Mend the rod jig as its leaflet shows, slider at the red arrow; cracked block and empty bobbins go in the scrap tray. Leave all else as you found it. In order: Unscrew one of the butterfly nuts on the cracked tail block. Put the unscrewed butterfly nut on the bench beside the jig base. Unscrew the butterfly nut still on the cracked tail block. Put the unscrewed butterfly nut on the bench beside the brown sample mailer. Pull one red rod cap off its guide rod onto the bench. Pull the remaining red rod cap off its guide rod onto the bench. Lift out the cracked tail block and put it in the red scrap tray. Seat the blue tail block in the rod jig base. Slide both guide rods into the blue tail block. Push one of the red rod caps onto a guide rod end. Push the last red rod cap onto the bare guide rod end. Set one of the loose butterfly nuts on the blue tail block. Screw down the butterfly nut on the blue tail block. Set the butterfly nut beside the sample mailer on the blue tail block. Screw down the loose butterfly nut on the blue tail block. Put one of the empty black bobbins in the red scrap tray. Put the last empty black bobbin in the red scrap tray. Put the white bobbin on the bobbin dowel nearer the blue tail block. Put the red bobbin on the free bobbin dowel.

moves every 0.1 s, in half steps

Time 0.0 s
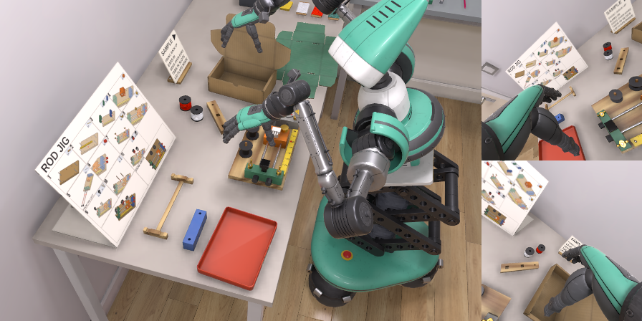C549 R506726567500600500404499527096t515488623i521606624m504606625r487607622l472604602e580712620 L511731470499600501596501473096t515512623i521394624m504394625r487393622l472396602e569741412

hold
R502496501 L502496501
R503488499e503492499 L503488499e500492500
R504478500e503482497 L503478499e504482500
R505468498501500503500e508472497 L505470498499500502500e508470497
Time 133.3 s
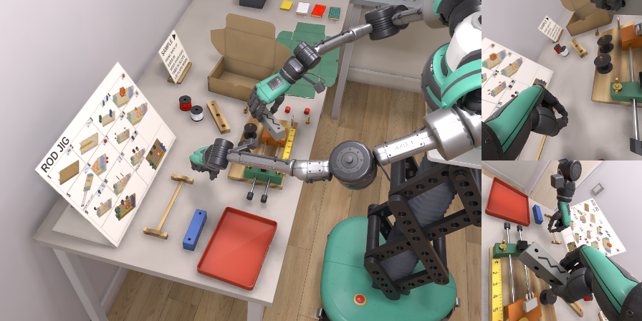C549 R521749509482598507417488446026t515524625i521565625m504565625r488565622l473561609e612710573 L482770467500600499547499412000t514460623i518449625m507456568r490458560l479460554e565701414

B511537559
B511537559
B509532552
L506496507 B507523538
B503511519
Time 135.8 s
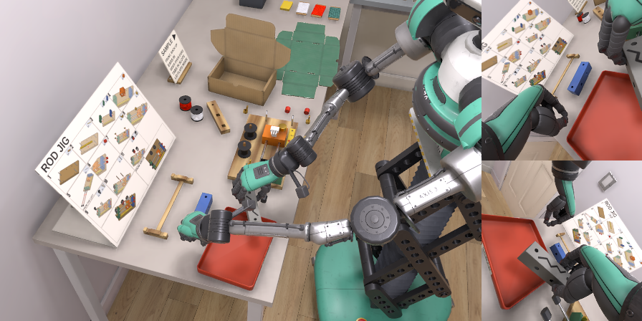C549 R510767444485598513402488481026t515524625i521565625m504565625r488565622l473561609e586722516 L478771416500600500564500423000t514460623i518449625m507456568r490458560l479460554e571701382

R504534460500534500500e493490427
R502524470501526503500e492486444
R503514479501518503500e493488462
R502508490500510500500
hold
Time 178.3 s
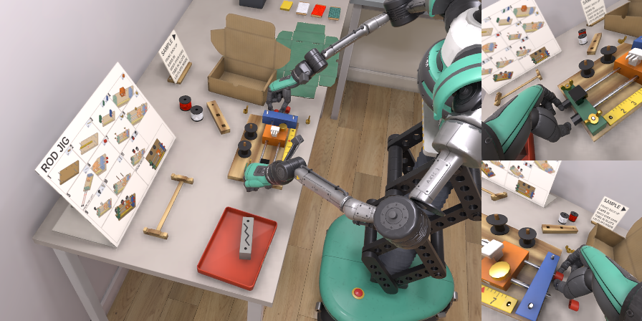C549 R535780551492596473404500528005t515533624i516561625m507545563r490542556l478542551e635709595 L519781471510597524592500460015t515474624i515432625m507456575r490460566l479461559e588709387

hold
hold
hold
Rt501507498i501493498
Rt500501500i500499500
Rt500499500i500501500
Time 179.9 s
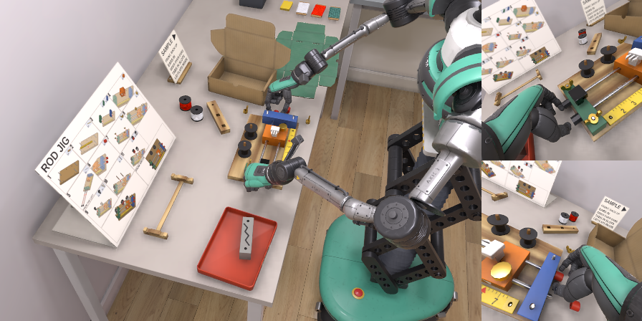C549 R535780551492596473404500528014t515526624i515568626m506543572r490540563l478540557e635709595 L519781471510597524592500460015t515474624i515432625m507456575r490460566l479461559e588709387

R511498525
R519498526m500501502r500500502l501500501
R527498508
R526498492 L501498503
R511498485l500499501 L501498507
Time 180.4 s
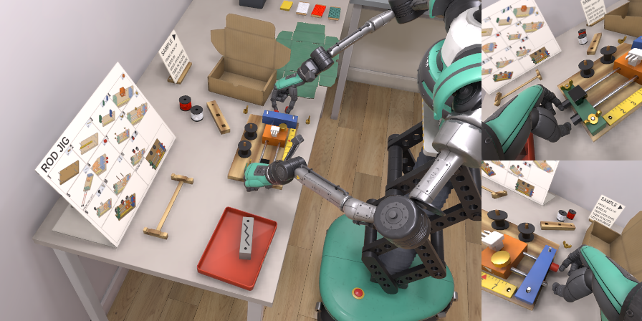C549 R540780553492596473404500528015t515526624i515568626m506544574r490540566l479540559e639707597 L519781472510597524592500460015t515474624i515432625m507456575r490460566l479461559e588709387

R499500487 L502500510
R497500488 L503500514
R496500485e490500498 L505500518i500499501
R495500481 L508498521
R496500479 L509498524i500497501
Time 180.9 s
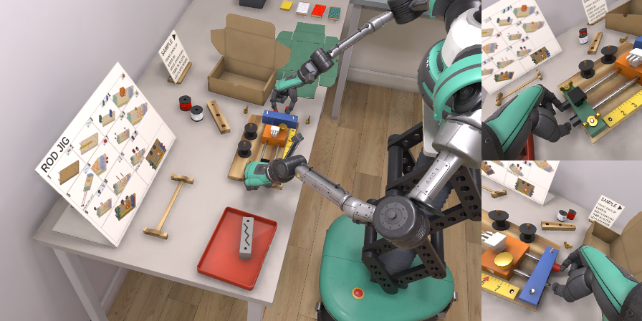C549 R540780552492596475404500529015t515526624i514568626m506544574r490540566l478539560e638707597 L518781472510597522592500461015t515474624i515434625m507456575r490460566l479461559e587710388

R497500477 L508500526
L510500526
Ri501498499 Li501496501
R497500481 L508500521i501495501
R499500488 L507500514
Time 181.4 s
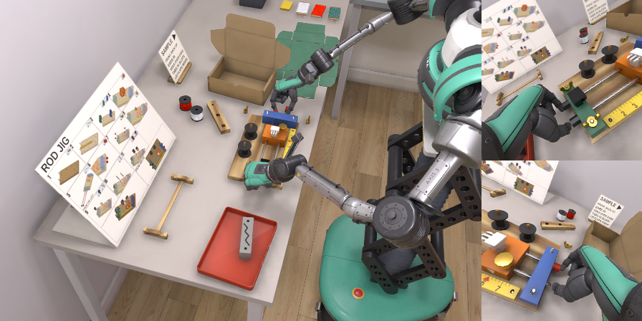C549 R540780552492597475405500530016t515526624i514570625m506544574r490540566l478539560e638707597 L518781472509597522592500462015t515475624i515434625m507456575r490460566l479461559e588710388

R502500496i501496500 L506500507i501494501
R503500503i502496500 L503500499
R502500510 L500500496
R501500512 L499500493e496488494
R502500510500498500500
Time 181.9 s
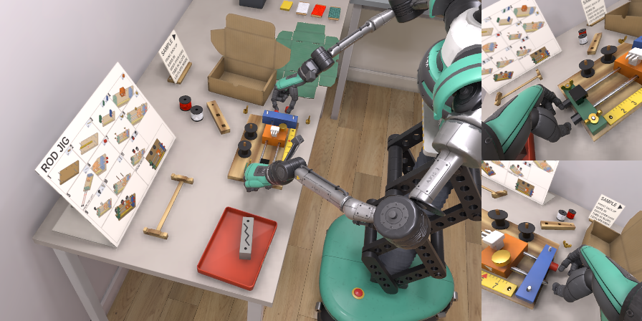C549 R541780554492596473404500528014t515526624i516566625m506544574r490540566l478539560e639706598 L518781471510597524592500460017t515475624i516429626m507456575r490460566l479461559e587709386

Ri499501500 L499498497
L501500498i499502500
Li499503499
Ri499501500
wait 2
L499500497
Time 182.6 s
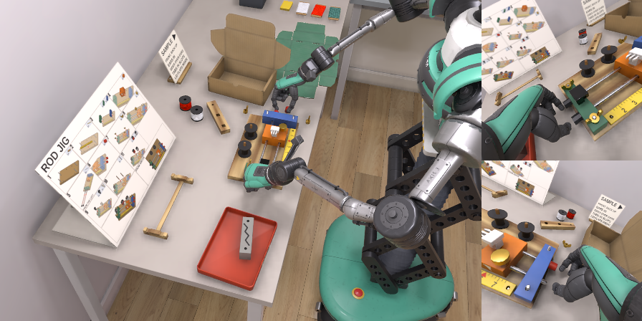C549 R541780554492596473404500528015t515526624i515567625m506544574r490540566l478539560e640706598 L518781471510597524592500460016t515475624i515431625m507456575r490460566l479461559e587708386

hold
hold
hold
R506500511500498500500t500499500i500501500 L512500499
R514502523502494501500 L524500495
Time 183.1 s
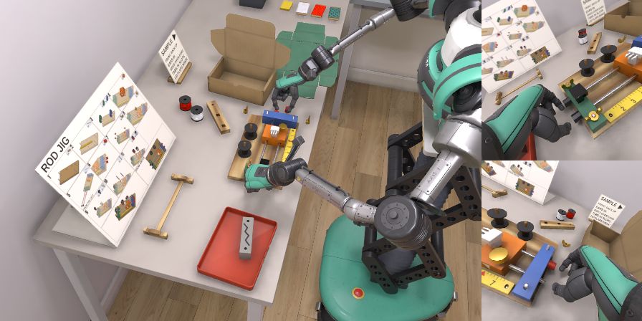C549 R541780556493596474404500527015t515526624i515568625m506544574r490540566l478539560e640705598 L520781470510597524592500460016t515475624i515431625m507456575r490460566l479461559e588708386

R520502535503490499500 L535498489
R522502540503490499500 L540498489
R519502537502492501500 L534500491
R514502523500492500500 L525500493
R508500512 L512498497
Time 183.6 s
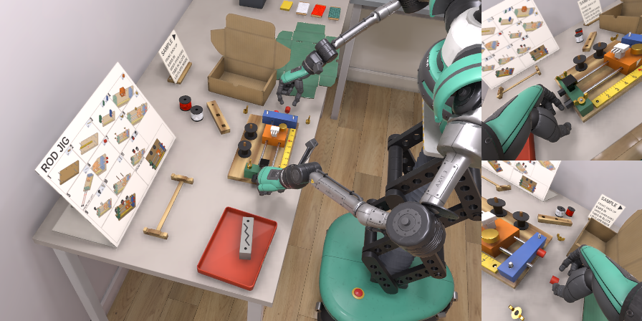C549 R546781564495597475402500519016t515525624i515568625m506544574r490540566l478539560e644700602 L528781468510597524592500460016t515475624i515431625m507456575r490460566l479461559e592707381

R502500505 L504500500
hold
hold
R500514496500504500500
R501526494500506500500
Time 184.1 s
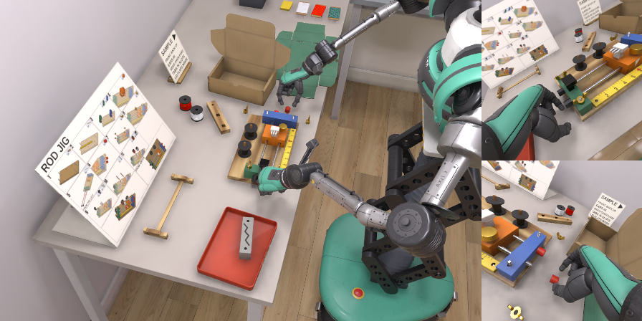C549 R546782564495597475402500520016t515525624i515568625m506544574r490540566l478539560e644701602 L528781468510597524592500460016t515475624i515431625m507456575r490460566l479461559e593707380

R502530496
R501524498500502500500
hold
R500504500
R500500500
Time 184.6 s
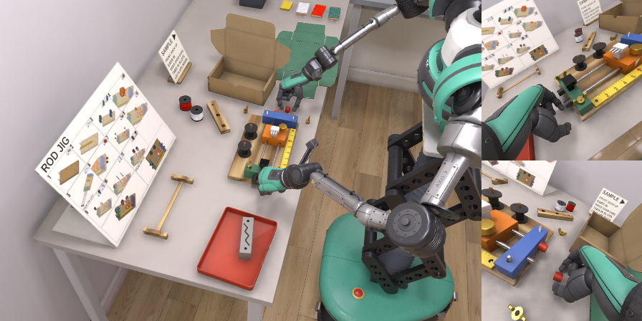C549 R546787563494597474402500522016t515525624i515568625m506544574r490540566l478539560e644704600 L528781468510597524592500460016t515475624i515431625m507456575r490460566l479461559e593707380

hold
Rt500503500i500498500
Rt500506500i500496500
Ri500496500
Rt500505500i500496500
Rt500505500i500496500
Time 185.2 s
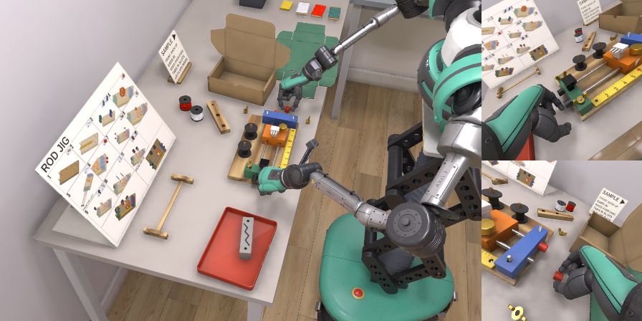C549 R546787563494597475402500522007t515531625i515564625m506544574r490540566l478539560e644704600 L528781468510597524592500460016t515475624i515431625m507456575r490460566l479461559e593707380

Rt500505500i500496500
Rt500501500i500499500
Rt501505498i501495498m500500499r500500499l501500499
Rt501511496i502489496m500500497r500500497l501500497
Rt501515495i502486496
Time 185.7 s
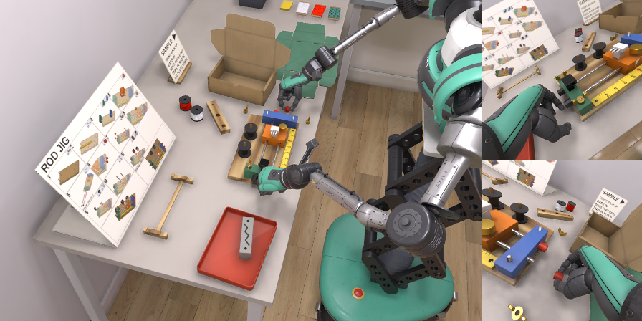C549 R546787563494597475402500522004t515533624i516561625m506544572r490540564l479539558e644704600 L528781468510597524592500460016t515475624i515431625m507456575r490460566l479461559e593707380

R500498500i502488496m500500497r500500497l501500497
R500496500t502513496i502488496m500500497r500500497l501501497
R500490500m500500497
R500484500m500500497r500500497l500500498
R499480502m500500497r500501497l500500498
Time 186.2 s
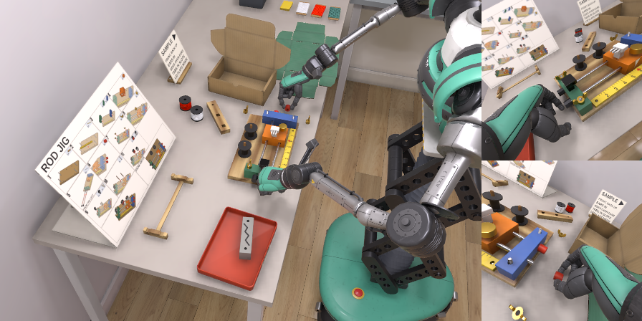C549 R546785563494597475402500522004t515533624i516561625m507544568r490540561l479540554e644703601 L528781468510597524592500460016t515475624i515431625m507456575r490460566l479461559e593707380

R499480502
R500480500m500500497r500501498l500501498
hold
Rt502514495m500500497r500501498
hold
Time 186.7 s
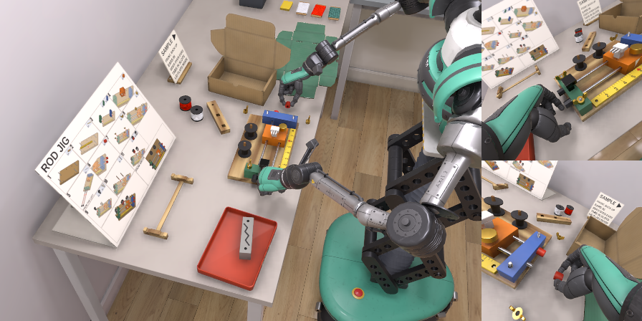C549 R546782563494597475402500522004t515534624i516561625m507544564r490541557l478541552e645701602 L528781468510597524592500460016t515475624i515431625m507456575r490460566l479461559e593707380

R500498500m500501498r500501499l500501499
R499498497
R500498485500502500500
R499496471500504500500t502513496r499501499
R500494461498506499500
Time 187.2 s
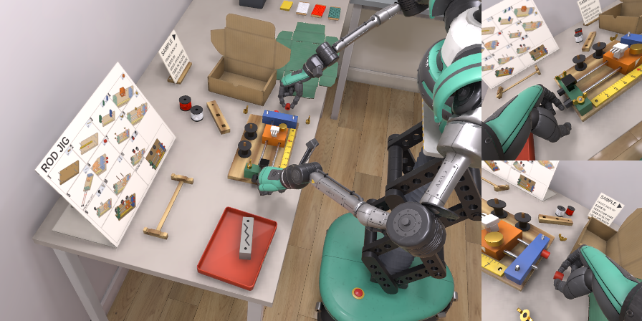C549 R546781559494596474403500524004t515534624i516561625m507545562r490542556l478542551e644703601 L528781468510597524592500460016t515475624i515431625m507456575r490460566l479461559e593707380

R500494456497508501500
R499496462e492512492
R500498474499504502500
R500498489500502500500
hold
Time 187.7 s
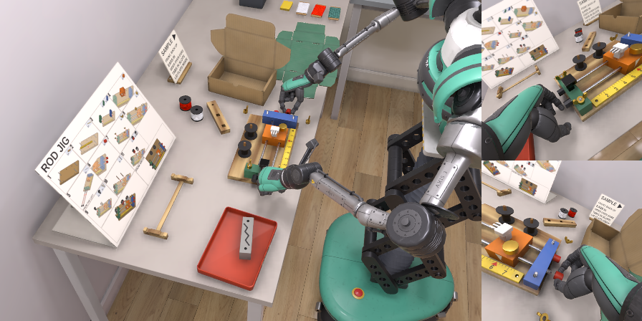C549 R546780552492596474404500528004t515534624i516561625m507545562r490542556l478542551e643706599 L528781468510597524592500460016t515475624i515431625m507456575r490460566l479461559e593707380

hold
R500500500
hold
R499498497 L501500503
R500498496498498499500 L502500505
R498500495
R498500495
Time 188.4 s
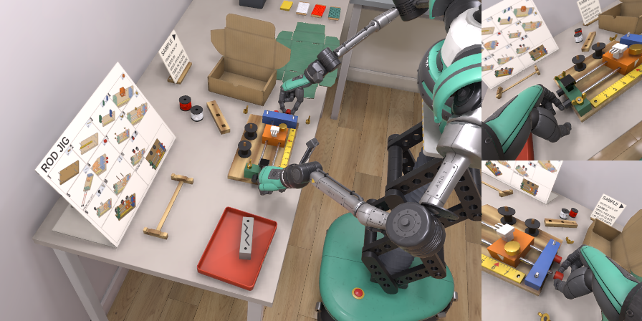C549 R546780551493596473404501527004t515534624i516561625m507545562r490542556l478542551e643706599 L528781468510597524592500460016t515475624i515431625m507456575r490460566l479461559e593707381

R498500490
R498498490
R498500490
R498500490
R498500490
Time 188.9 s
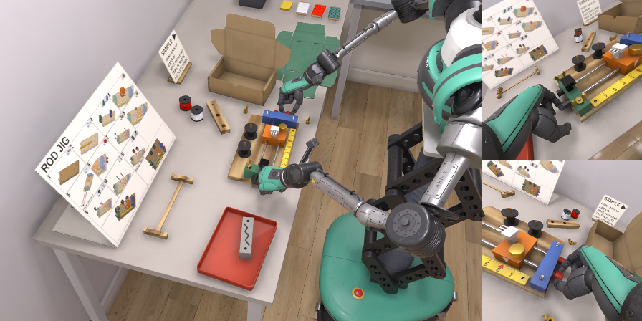C549 R545780549493596473404501527004t515534624i516561625m507545562r490542556l478542551e641707598 L528781468510597524592500460016t515475624i515431625m507456575r490460566l479461559e593707381

R499498493
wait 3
R500500500t501506498i501494498
Rt500499500i500499500
Ri500501500
Rt500499500i500502500
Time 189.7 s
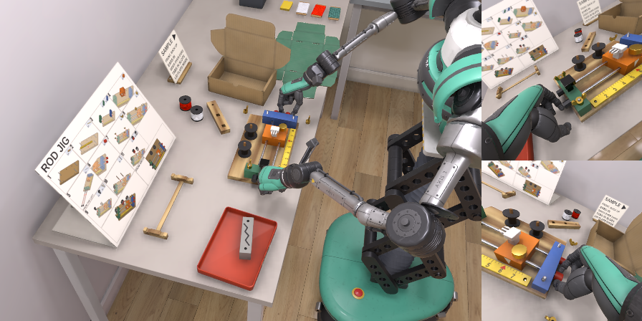C549 R545780548493596473404501527007t515532624i516563625m507545562r490542556l478542551e641707598 L528781468510597524592500460016t515475624i515431625m507456575r490460566l479461559e593707381

Rt500499500i500502500
Rt500498500i500502500
Rt500497500i500503500
Rt500495500m500499504r500500503l500499503
Ri499502500m500498507r500499504
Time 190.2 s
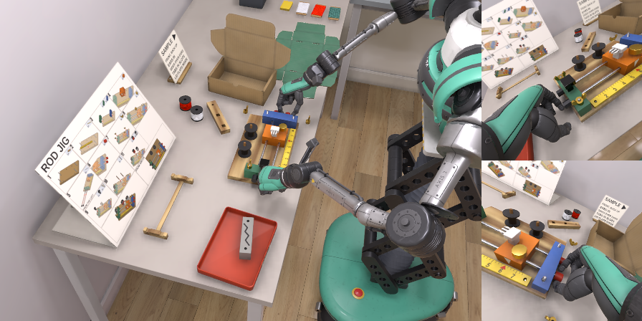C549 R545780548493596473404501527012t515529624i516566625m507545563r490542556l478541551e641707598 L528781468510597524592500460016t515475624i515431625m507456575r490460566l479461559e593707381

Rm500499508r500498507l501498506
R505500509m500500506
R511500525t500499500m499500505r500500504l500500503
R520498524m499500502r500500502l500500502
R527496508m500500502r500500502
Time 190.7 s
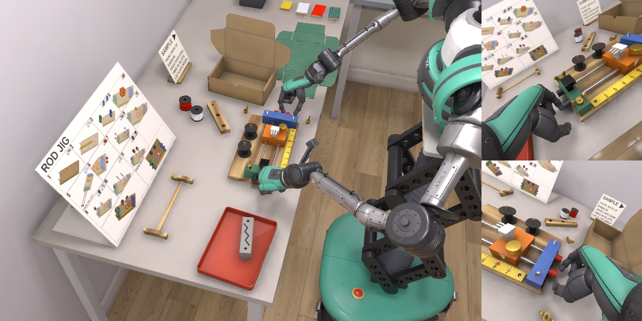C549 R547780552493596473404501527014t515526624i515568625m506543573r490541564l478540558e644705599 L528781468510597524592500460016t515475624i515431625m507456575r490460566l479461559e593707381

R524496491 L501498503
R510498487r500500502l501500501 L501498507
R499500487 L502500510
R497500488 L503500512
R496500483 L506500516
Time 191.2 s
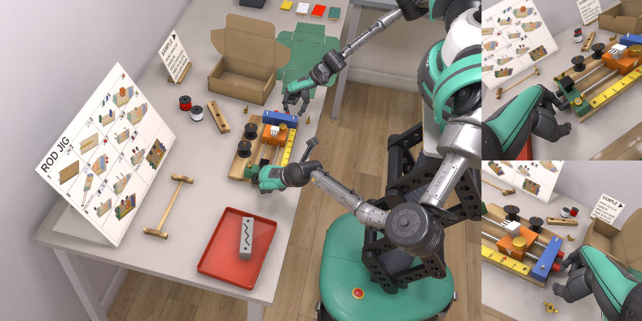C549 R550780550493596474404501527015t515526624i515568625m507543574r490540566l479539559e645705600 L528781469510597523592500461016t515475624i515432625m507456575r490460566l479461559e592708381

R496500479 L506500520
R497500477 L507498523
R497500477 L509498524i501499501
R495500476i501500501
L509500524
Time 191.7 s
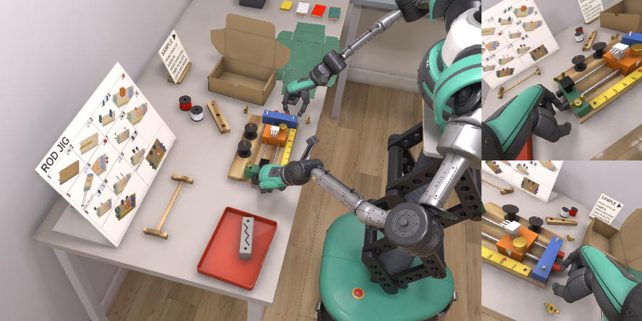C549 R550780549493597475404500529015t515526624i515568625m507543574r490541566l479539559e645706599 L528781469509597522593500462015t515475624i515433625m507456575r490460566l479461559e592709382

R497500481495494502500 L508500521i501498501
R499500488 L507500514i501497501
R500500496 L505500504
R501502503 L503500499i501497501
R503502508 L501500494
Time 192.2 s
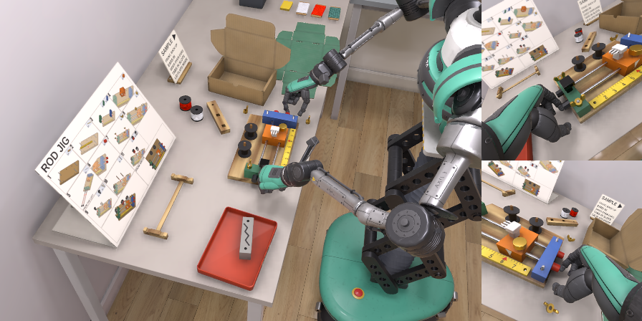C549 R550780550493596473404500527015t515526624i515568626m507543574r490541566l479539559e646706600 L529781469510597523592500461016t515475624i515432626m507456575r490460566l479461559e593708381

R504500511i501500500 L500500491
R503500508 L499500493
R502500505i499500499 Li500500499
Li499501499
Ri499500500
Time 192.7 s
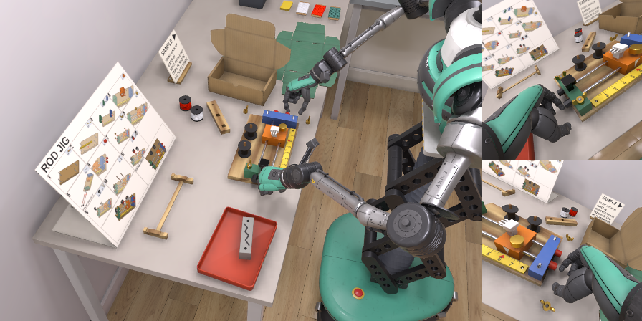C549 R551780551493596473403500526015t515526624i515568625m507543574r490541566l479539559e647704600 L528781468510597524592500460016t515475624i515431625m507456575r490460566l479461559e593707380

hold
L500488500t500495500i500505500
L500470500
L500452500499508502500i500505500
L500440500497522503500t500496500i500505500
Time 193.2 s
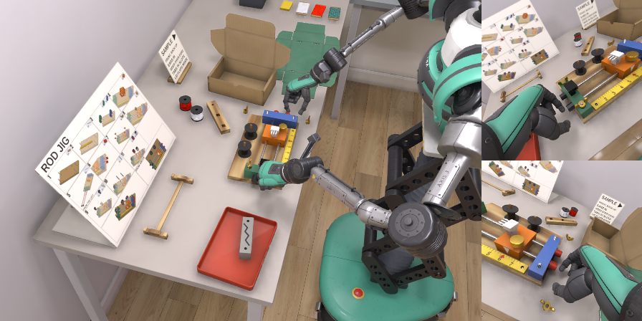C549 R551780551493596473403500526015t515526624i515568626m507543574r490541566l479539559e647704600 L528775468510597523591500458009t515470624i515436625m507456575r490460566l479461559e592704379

L498436504495532502500t500496500i501505500
L499440508495536502500t500496500i501505500
L500456524495538502500t500496500i501505500
L503478547496538505500t500496500i500505500
L503496563496536505500t500496500i500505500e463514540
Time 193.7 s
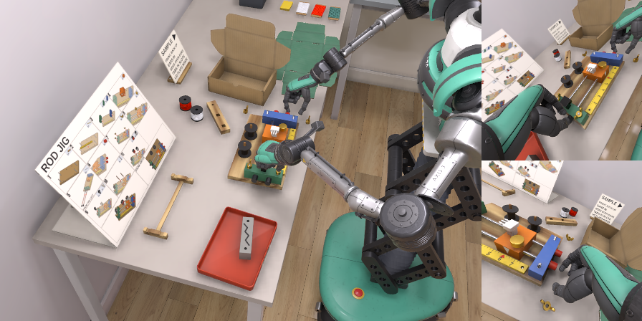C549 R551780551493596473403500526015t515526624i515568626m507543574r490541566l479539559e647704600 L529762475513598514570501429000t515464624i516444626m507456575r490460566l479461559e586699380

L503500567496536505500t500496500i501505500
L503500567498536505500t500496500i501505500
L503500567498536505500t500496500
L503498567497536507500t500498499i500503499
L504498565497536507500t500493498i501507498m500500498r500500499l500500499
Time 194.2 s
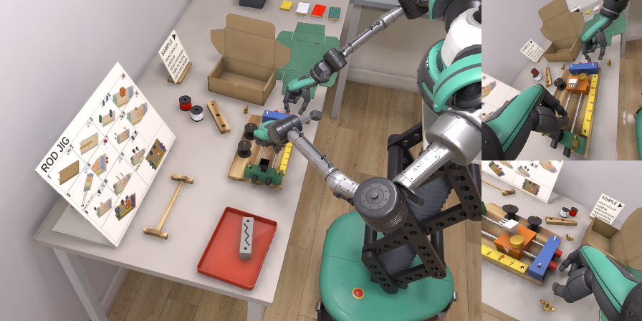C549 R551780551493596473403500526015t515526624i515568626m507543574r490541566l479539559e646704600 L530762493511599506542501409000t515461625i517450625m507456575r490460566l479461559e577703394

L504500565498536505500t500494498i500505498m500500497r500500498l500500498
L503500567498536505500i500503499m500500497r500500497
L506500566498536505500i501505498m500500497l500500498
L506498566499536508500m500500497r500499498l500499498
L504498565500536509500r500499498
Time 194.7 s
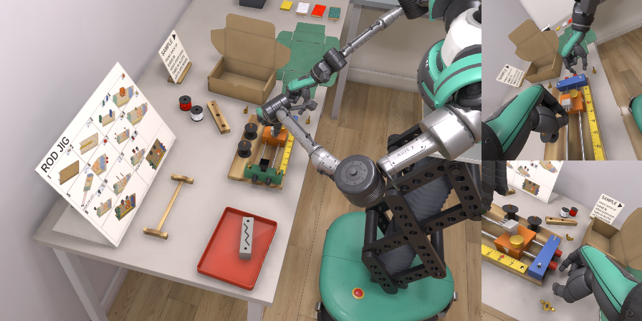C549 R551780551493596473403500526015t515526624i515568626m507543574r490541566l479539559e646704600 L531762511506600500509500400000t515460624i517449625m507456570r490460562l479460556e569706411

L504500565501536507500i501504499l500499499
L505498563501534507500m500500499
L504498561501534507500
L504498552502530505500r499500499
L503500538500522504500
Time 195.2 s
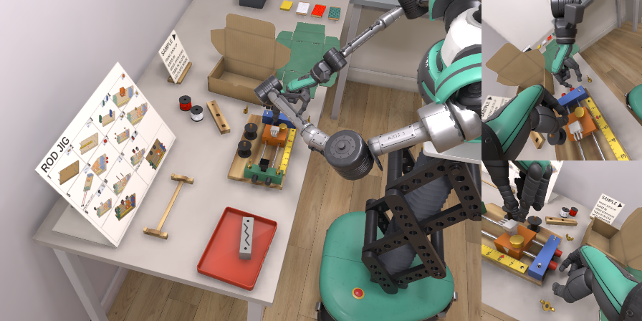C549 R551780552493596473403500526015t515526624i515568626m507543574r490541566l479539559e646704600 L532762526501600500478500402000t515460624i517449626m507456568r490459561l478460555e566706430

L501500522501512503500
Lt500496498l501500499
L502498501
hold
hold
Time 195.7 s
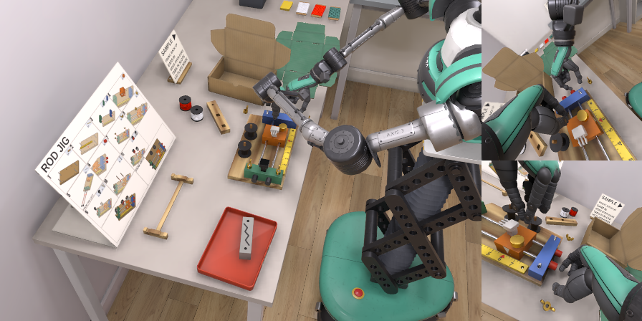C549 R551780551493596473403500526015t515526624i515568626m507543574r490541566l479539559e647704600 L532762528500600500475501403000t515460624i517449626m507456568r490459560l479460555e566705434

L503516499i500503499e499498502
L504530500
L502534501
L501532498t501496499i501503499
L501518498499502502500
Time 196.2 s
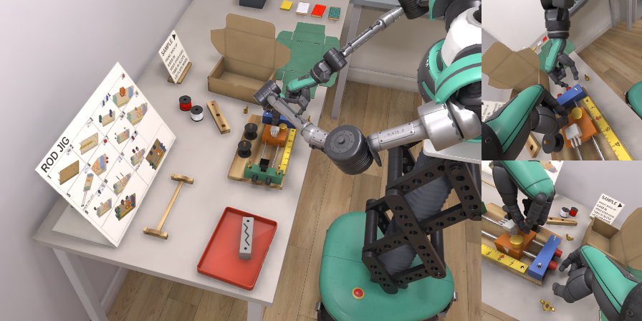C549 R551780551493596473403500526015t515526624i515568626m507543574r490541566l479539559e646704600 L533770528500600500475500403000t515461624i517450625m507456568r490459560l479460555e567707436

L500506500i501502499
L500500500500500500500t500496498
Lt500497499i500500499m500500501r500500501l500501501
Lt500496499
Lt500495498
L499500497t500495498r500499500
L497500492
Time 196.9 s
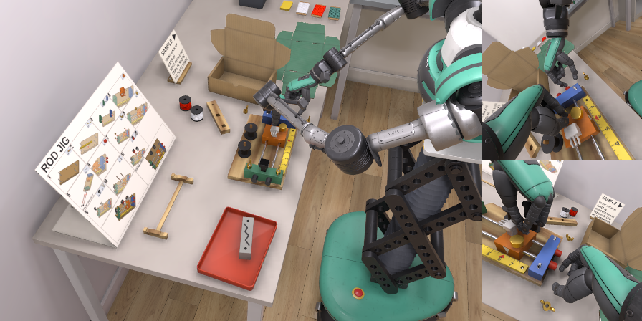C549 R551780551493596473403500526015t515526624i515568626m507543574r490541566l479539559e646704600 L533770528500600500475500403000t515462624i518451625m507456569r490459561l478460556e567707436

L499498488m500500499
L499498488
L498500490r500500499l501499499
hold
Lt500496499
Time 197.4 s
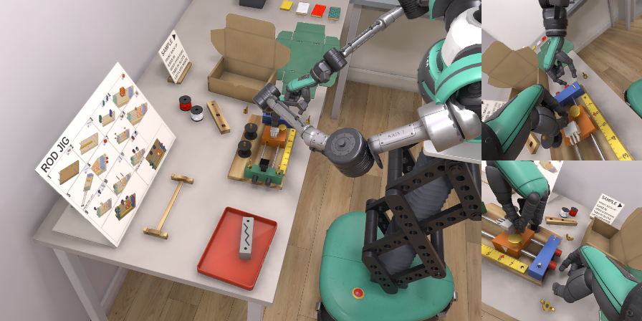C549 R551780552493596473403500526015t515526624i515568626m507543574r490541566l479539559e647704600 L532770526500600500475500403000t514462624i518451625m507456568r490459560l479460555e567707434

Li500499500
Lt500497499
L500486500
L502470501502500501500
L508468482511502505500
L514478449522502510500
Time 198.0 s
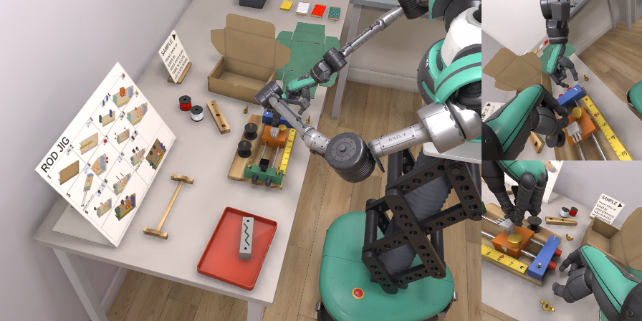C549 R550780552493596473403500526015t515526624i515568626m507543574r490541566l479539559e646704600 L533765523498600505474505404000t514462624i518451625m507456568r490459560l479460555e567707429

L518490425529502513500
L519496417533504514500
L518510429533506514500
L514528449531504514500
R499500502 L507536470525502509500i500498500
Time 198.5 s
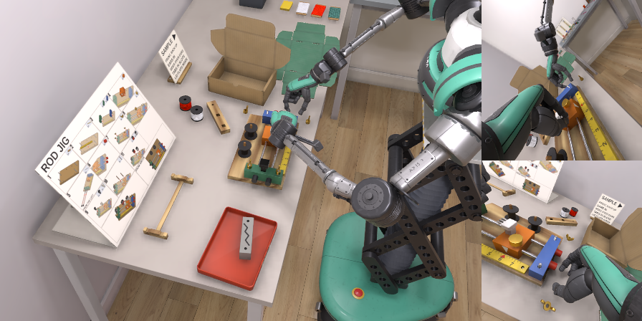C549 R551780551493596473403500526015t515526624i515568626m507543574r490541566l479539559e647704600 L537767507486593534469528409000t514462624i518451625m507456568r490459560l479460555e579713403

L501536487517502505500e525520487
L499524497509502504500
L500510500504500502500
L500500500
hold
Lt500497498
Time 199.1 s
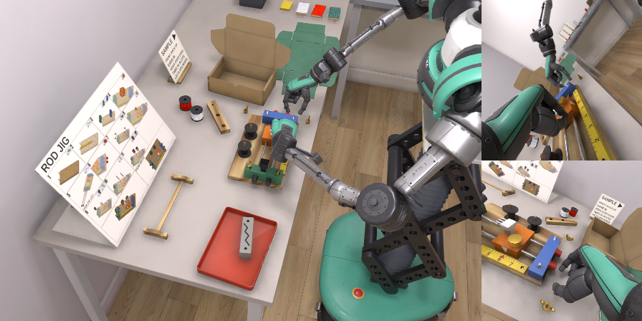C549 R550780551493596473403500526015t515526624i515568626m507543574r490541566l479539559e646704600 L536771506484590540467533411000t514462624i518451625m507456568r490459560l479460555e583716401

L502508501
L501522503
L501528507i500498500
L500526509
L502518510
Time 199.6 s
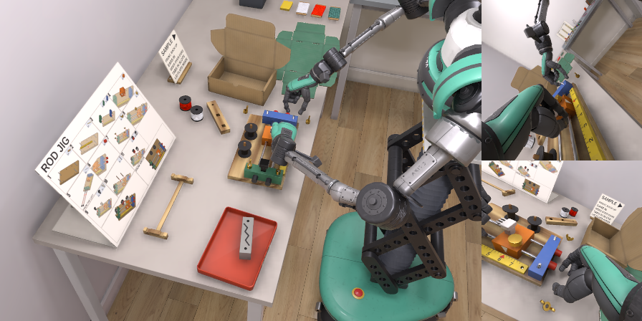C549 R550780551493596473403500526015t515526624i515568626m507543574r490541566l479539559e646705600 L537776507484590540467533411000t514463623i518451625m507456568r490459560l479460555e583719404

L503508508i500498500
L503500508i500498500
Li500498500
Li500498500
Li500498500
Li500498500
L500500500i500498500
L501500503i500498500
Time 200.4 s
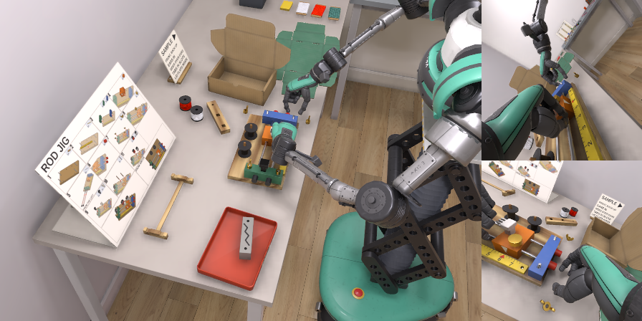C549 R550780551493596473403500526015t515526624i515568626m507543574r490541566l479539559e646705600 L537777509484590540467533411000t514463623i518451625m507456568r490459560l479460555e583719405

Li500498500
L501500503
hold
hold
L500498504
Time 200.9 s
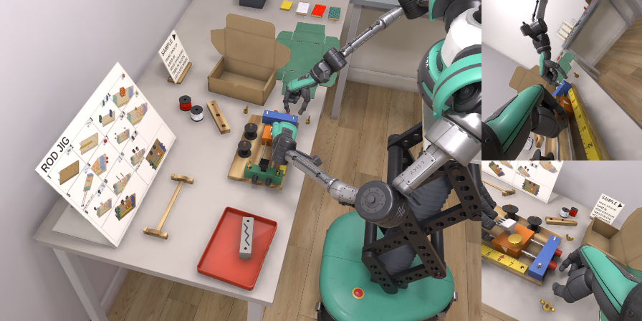C549 R550780551493596473403500526015t515526624i515568626m507543574r490541566l479539559e646705600 L537777509484590540467533411000t514463623i518451625m507456568r490459560l479460555e583719406

L503498508
L503500508t501496499
Li500499500
hold
Lt500496499
Li500498500
Li500498500
L501500503i500498500
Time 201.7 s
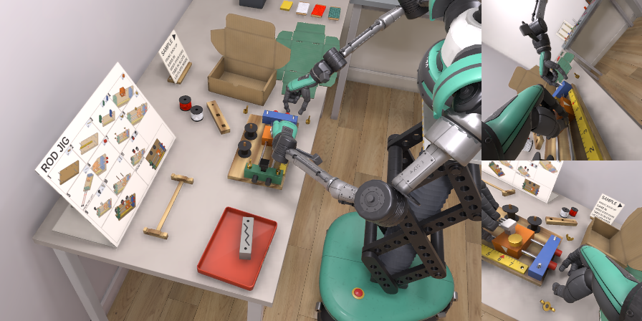C549 R550780551493596473403500526015t515526624i515568626m507543574r490541566l479539559e646705600 L538777511484590540467533411000t514463623i518452625m507456568r490459560l479460555e583720407

Li500498500
L501498503i500498500
Li500498500
Li500498500
L500500500i500498500
R503500499 L502500496i500498500
R508500497505502498500 L504496480i500498500
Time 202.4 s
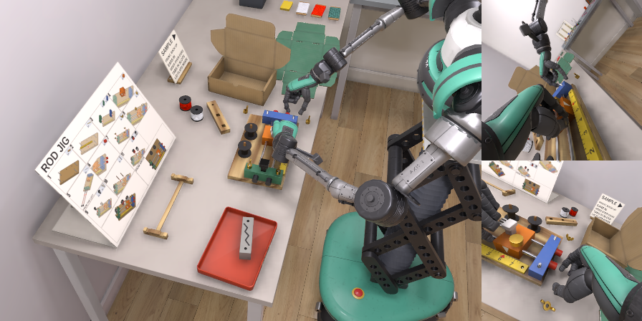C549 R551780551493596473404500526015t515526624i515568626m507543574r490541566l479539559e647705600 L538777511484590540467533411000t514463623i519452625m507456568r490459560l479460555e583720407

R516498494511506496500 L507492464498500499500i500498500
R527498488518510495500 L508492458489500495500i500498500
R537498486523512493500e497510492 L506494461478498490500
R538498484526512492500 L502498475471496487500
R534498487524512491500 L499502487467496486500
